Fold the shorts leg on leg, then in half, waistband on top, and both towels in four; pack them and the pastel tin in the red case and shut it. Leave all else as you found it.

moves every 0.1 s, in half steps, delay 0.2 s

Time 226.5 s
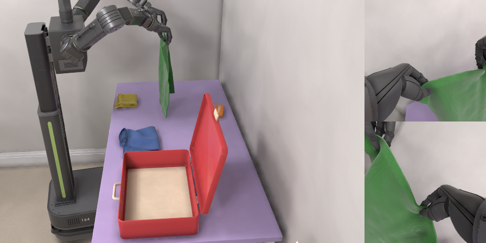C531 R485660720524597509591474533000t512536605i519544606m502542607r489538602l477539592e429608638 L478652763527591468404524488000t512466604i518453606m503455606r490462603l477460592e387607825

hold
hold
hold
hold
hold
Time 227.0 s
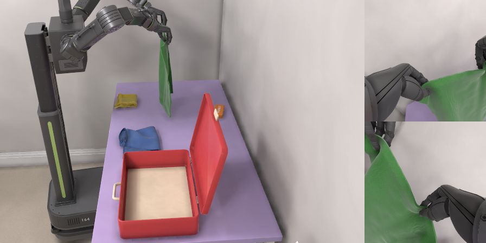C531 R485660720524597509591474533000t512536605i519544606m502542607r489538602l477539592e429608638 L478652763527591468404524488000t512466604i518453606m503455606r490462603l477460592e387607825

hold
hold
hold
hold
hold
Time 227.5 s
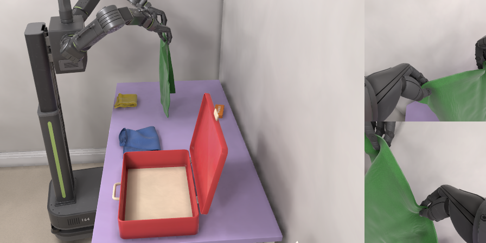C531 R485660720524597509591474533000t512536605i519544606m502542607r489538602l477539592e429608638 L478652763527591468404524488000t512466604i518453606m503455606r490462603l477460592e387607825

hold
hold
hold
hold
hold
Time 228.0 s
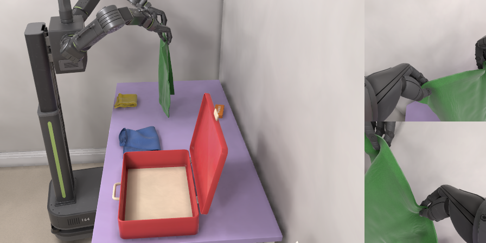C531 R485660720524597509591474533000t512536605i519544606m502542607r489538602l477540592e429608638 L478652763527591468404524488000t512466604i518453606m503455606r490462603l477460592e387607825

hold
hold
hold
hold
hold
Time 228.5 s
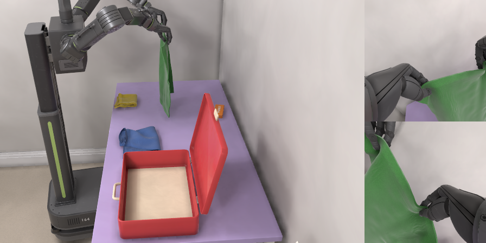C531 R485660720524597509591474533000t512536605i519544606m502542607r489538602l477539592e429608638 L478652763527591468404524488000t512466604i518453606m503455606r490462603l477460592e387607825

hold
hold
hold
hold
hold
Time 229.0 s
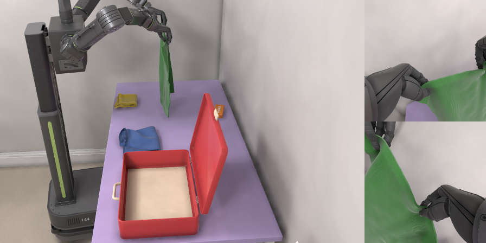C531 R485660720524597509591474533000t512536605i519544606m502542607r489538602l477539592e429608638 L478652763527591468404524488000t512466604i518453606m503455606r490462603l477460592e387607825

hold
hold
hold
R491496499 L493500498503500501500
R484496498 L488500498505502502500t502487495i499510496m500505498
